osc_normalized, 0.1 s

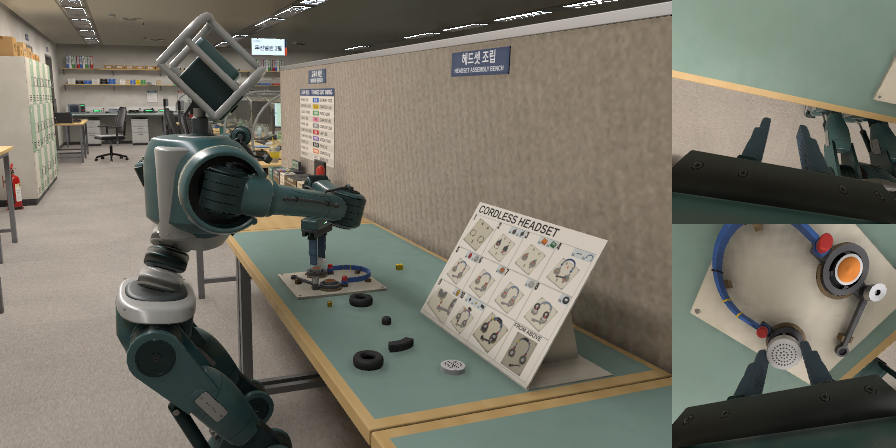R 359 162 58, 0 0 -100, -64 -76 0, 45. L 202 449 182, 0 0 -100, -1 -100 0, 37. Base. Camera -121 -1472 517, 30 93 -21, 95 -31 0

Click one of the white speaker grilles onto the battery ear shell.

[-0.007, -0.005, -0.031, 0.000, 0.000, 0.000, 0.36, 0.000, 0.000, 0.000, 0.000, 0.000, 0.000, 0.32, 0.000, 0.000, 0.000]
